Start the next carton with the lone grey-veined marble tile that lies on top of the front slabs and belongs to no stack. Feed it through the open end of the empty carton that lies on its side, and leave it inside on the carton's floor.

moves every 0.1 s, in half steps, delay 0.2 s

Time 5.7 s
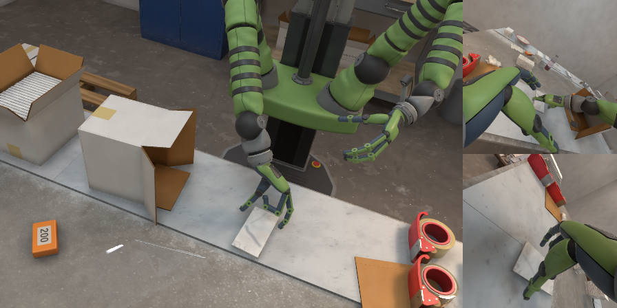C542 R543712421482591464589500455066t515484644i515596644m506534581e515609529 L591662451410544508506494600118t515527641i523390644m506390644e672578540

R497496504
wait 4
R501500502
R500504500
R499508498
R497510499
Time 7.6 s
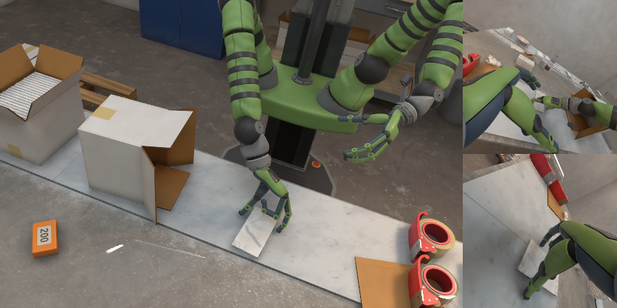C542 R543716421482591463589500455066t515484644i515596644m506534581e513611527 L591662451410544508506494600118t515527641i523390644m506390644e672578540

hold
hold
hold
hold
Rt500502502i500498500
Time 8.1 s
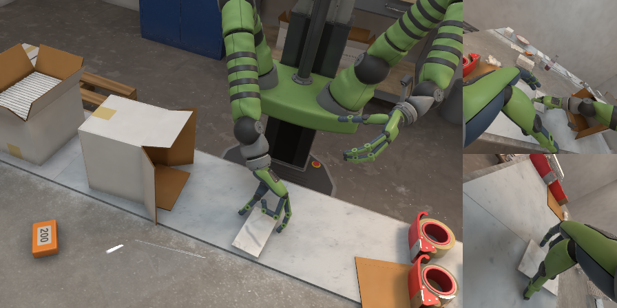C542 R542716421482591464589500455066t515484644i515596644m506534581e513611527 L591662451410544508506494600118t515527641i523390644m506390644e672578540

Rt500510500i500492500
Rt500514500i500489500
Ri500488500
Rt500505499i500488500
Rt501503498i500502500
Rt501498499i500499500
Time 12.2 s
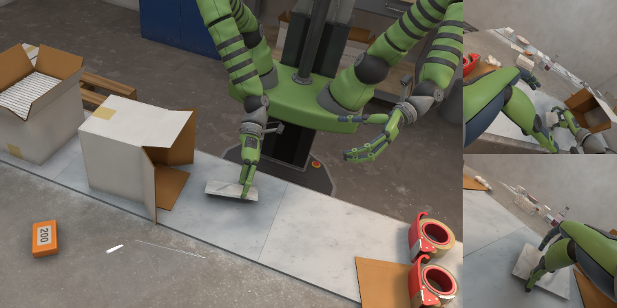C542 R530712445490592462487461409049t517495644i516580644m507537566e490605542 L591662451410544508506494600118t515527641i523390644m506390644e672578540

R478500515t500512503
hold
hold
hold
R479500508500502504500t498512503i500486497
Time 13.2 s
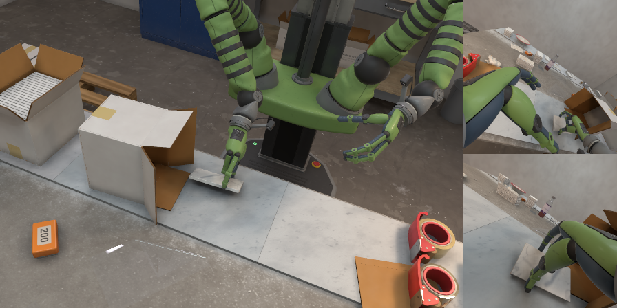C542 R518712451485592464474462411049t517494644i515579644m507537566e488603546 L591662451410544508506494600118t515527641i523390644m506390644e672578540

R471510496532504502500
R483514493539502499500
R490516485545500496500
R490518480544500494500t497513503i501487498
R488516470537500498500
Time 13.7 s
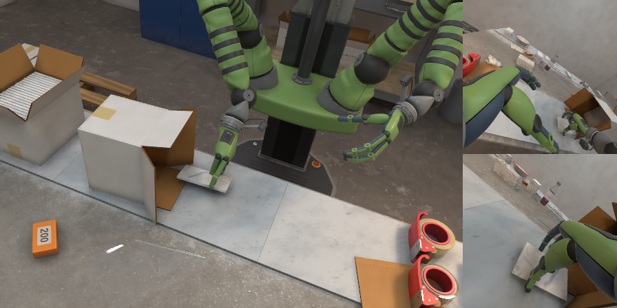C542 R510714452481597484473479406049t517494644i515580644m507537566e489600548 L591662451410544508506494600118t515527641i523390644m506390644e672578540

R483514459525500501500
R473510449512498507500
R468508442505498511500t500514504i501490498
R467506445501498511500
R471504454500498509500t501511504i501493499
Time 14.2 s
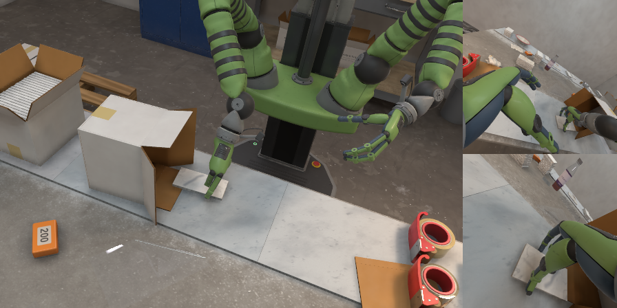C542 R507716446482598507472501404051t514491643i515577643m507537566e494604541 L591662451411544508506494600118t515527641i523390644m506390644e672578540

R480502472t500505501i500498500
R488502488t500501500i500501500
Rt500501500i500503500
R496500500496500502500t500500501i500504500
Rt500498503i500504500
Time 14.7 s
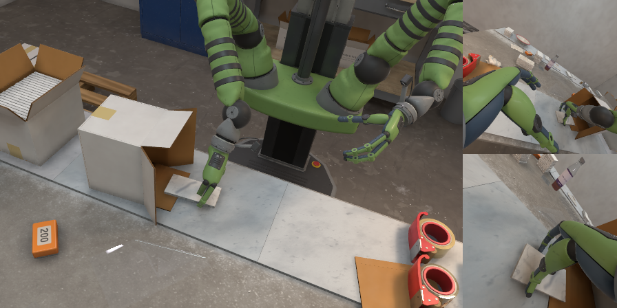C542 R503716439478597508473502404053t514488642i515576643m507537566e494609536 L591662451410544508506494600118t515527641i523390644m506390644e672578540

Rt500501501i500504500
Rt500497498
Rt500497496
Rt500496496
Rt500501502i500501500m500499502
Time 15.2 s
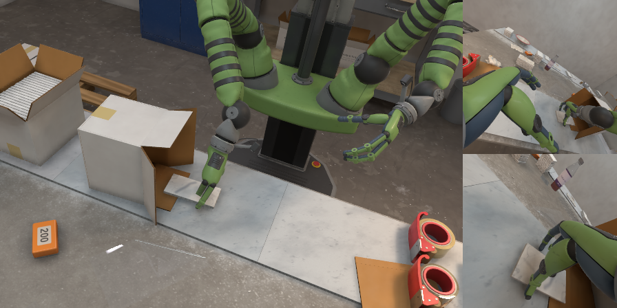C542 R502716439477597507472501404060t514485642i515582643m507537566e494609536 L591662451411544508506494600118t515527641i523390644m506390644e672578540

R504488500501500506500t501502504i500507501m500499507
R511478499502500513500t501508503i500497501m499497515
R525472497505500520500t501513501i500490500
R538474495506500526500t501512500i500488500
R549482492508500531500i500488500
R555490489508500536500t500509501i500494500
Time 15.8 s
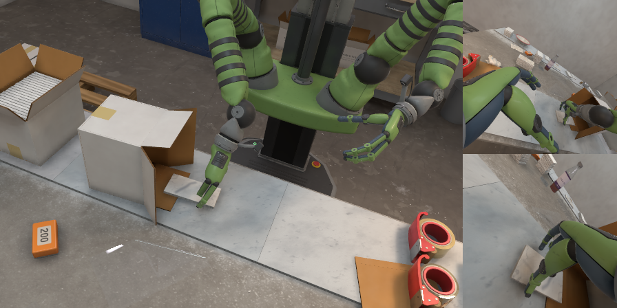C542 R503714439471596508472500404052t515490644i515580644m507533579e497608535 L591662451411544508506494600118t515527641i523390644m506390644e672578540

R557498490509500538500t500511502i500495500
R556504491509500538500t499512501i500496500
R549508492508502536500t499512501
R541514494508500534500t499502500i500496499m500499498
R533518495507500532500t499501500i500499500m500499500
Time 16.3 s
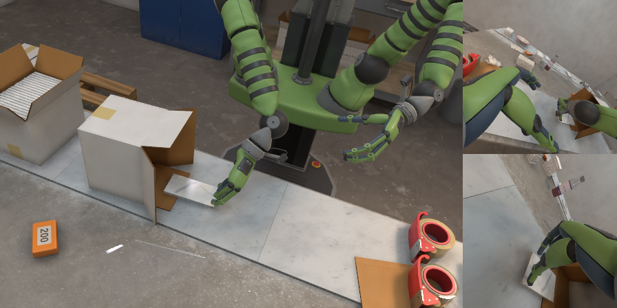C542 R513711436449585514473500404030t516506646i515568644m506534581e512611527 L591662451411544508506494600118t515527641i523390644m506390644e672578540

R523520498507500528500t499500500
R513518498504500522500t499506501i500497500m501499499
R503516501504500518500t499502500i500501500m501499500
R495512503t499505500i500501500
R493508503501500506500t499502500i500499500m500499499
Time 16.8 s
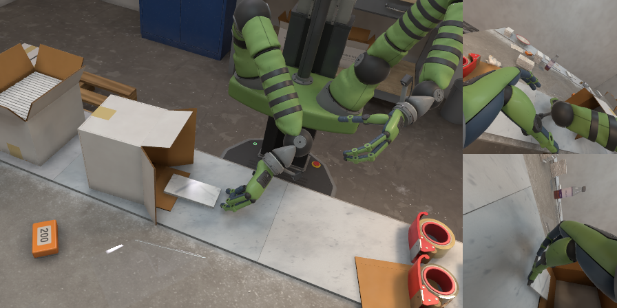C542 R519714435432571519472499404025t516510646i515565644m506534581e526619520 L591662451410544508506494600118t515527641i523390644m506390644e672578540

R493504503t499503500i500497499m500499496
Rt499500500i500501500m500499500
Rt499503500
R499498503
hold
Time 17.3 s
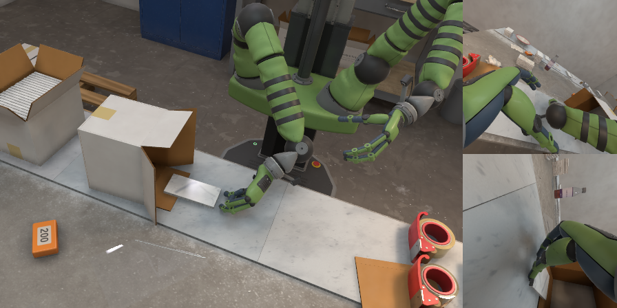C542 R518716435428567519472498404022t516513646i515564643m506535580e528621519 L591662451410544508506494600118t515527641i523390644m506390644e672578540

hold
R482498509
R464498513
R448498516
R443498516e460488510
R436498520t499503500i500498499
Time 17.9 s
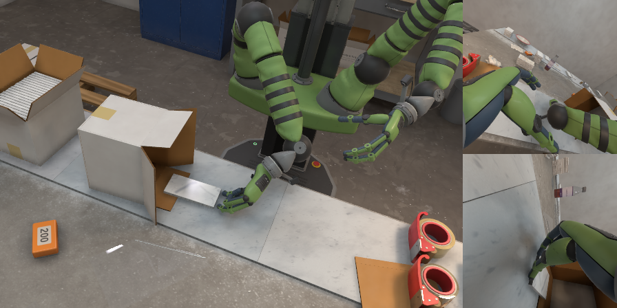C542 R516716436428567519472498404022t516514647i515567644m506535581e526620519 L591662451410544508506494600118t515527641i523390644m506390644e672578540

R428498521t499506501i501495499m500499497
R419494526t499505500m500500496
R409492528i500497500
R399492531t498498499i499504501m500499501
R391494532i499506502m500498503
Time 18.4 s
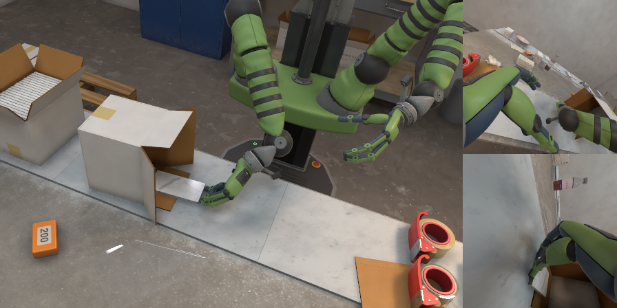C542 R502716440428567519472498404017t516517647i516562643m506535579e518617522 L591662451410544508506494600118t515527641i523390644m506390644e672578540

R387496532
R389498533i499504501m501499501
R403498529t498499500m501499501
R421498525i500502500
R446498517
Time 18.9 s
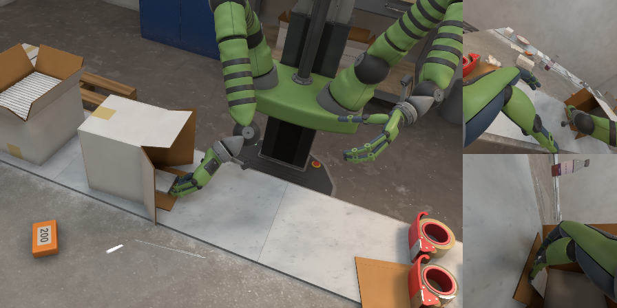C542 R480715446428567519472498404021t516515647i515567644m506535580e506612529 L591662451410544508506494600118t515527641i523390644m506390644e672578540

R462498514t497500500m500499501
Ri500499500
Rt497501500
hold
Ri500499500
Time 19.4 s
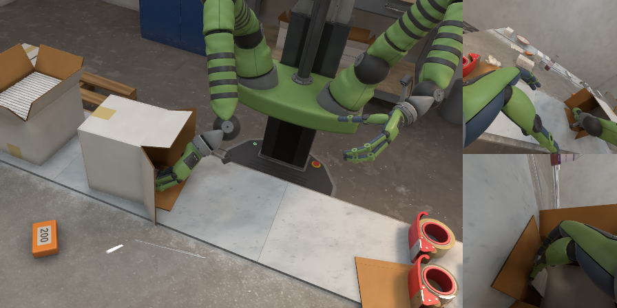C542 R468715450428567519472498404022t516514647i515568644m506534580e501610532 L591662451410544508506494600118t515527641i523390644m506390644e672578540

hold
Rt497502499i501498499
R504498498
R513496494
R532490489
R553484486t498499500i499500501
R574474482499500498500t499493500i499506501
R591460476495500494500t500488499i500512500
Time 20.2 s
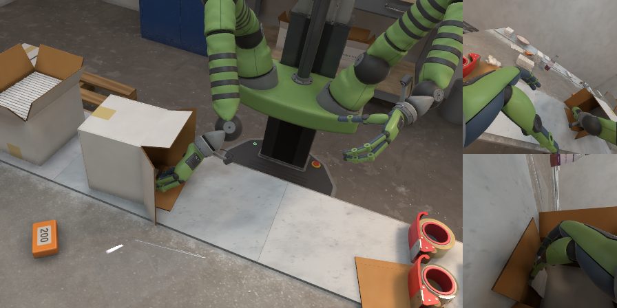C542 R471714449428567519472498404019t515516647i516566643m506535580e502610532 L591662451411544508506494600118t515527641i523390644m506390644e672578540

R601448476491500486500t500484498i500516500
R609436478488498479500t499482497i500517500
R607430487485498474500t499481497i500517500
R604426495480498472500t499484500i500518500e504460536
R596426501478498473500t501488501i500518500
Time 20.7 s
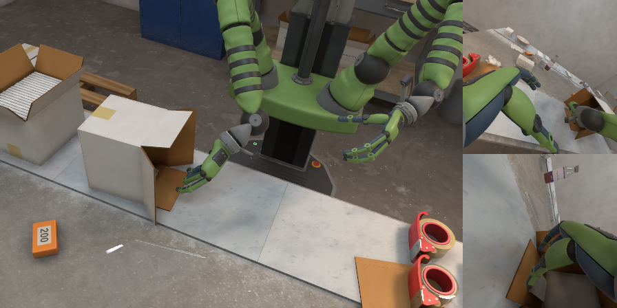C542 R491705443434573515473496404047t515497644i515585644m506534581e508607532 L591662451410544508506494600118t515527641i523390644m506390644e672578540

R587428505479498475500t500483497i500517500
R571438508482498480500
R552452511486498485500
R533468509490498489500
hold
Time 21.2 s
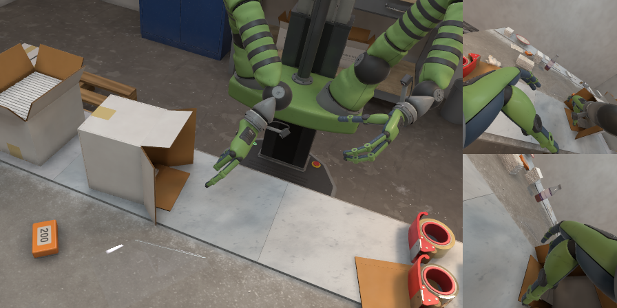C542 R511691442448585503473486405083t515474642i515610644m507534581e509598540 L591662451410544508506494600118t515527641i523390644m506390644e672578540

hold
hold
hold
hold
hold
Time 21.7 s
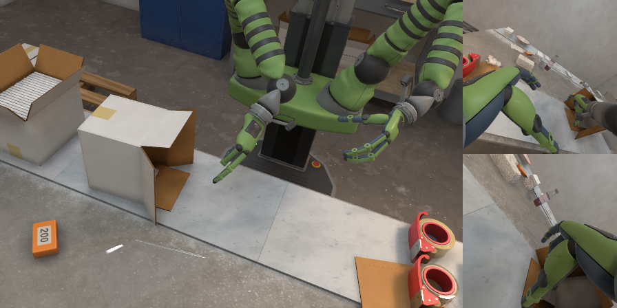C542 R514689443451587500473484405085t515472641i515610644m507534581e509596543 L591662451410544508506494600118t515527641i523390644m506390644e672578540

hold
hold
hold
hold
hold
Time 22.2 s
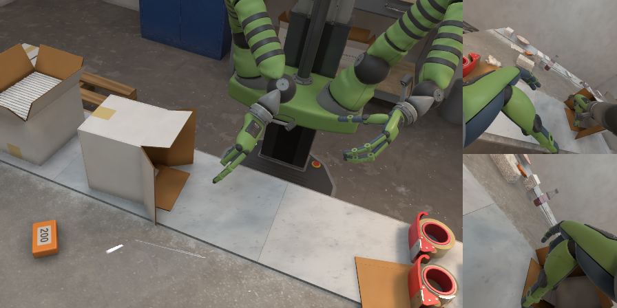C542 R514689443451587500473484405085t515472641i515610644m507534581e509596543 L591662451410544508506494600118t515527641i523390644m506390644e672578540

done
